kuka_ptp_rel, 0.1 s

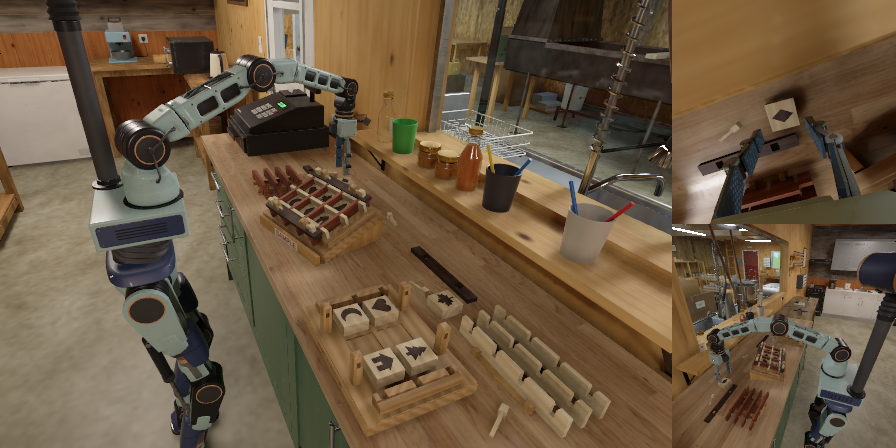R joints -17 62 1 46 -1 72 22, 675 196 88, -1 0 -100, -8 -100 1, 72. Torso joints 442. Base. Camera 64 -1110 650, 36 80 -49, 92 -40 2

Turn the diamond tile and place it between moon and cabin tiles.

PTP_REL {A1 -0.06, A2 0.16, A3 -0.01, A4 0.08, A5 -0.01, A6 -0.23, A7 0.05}
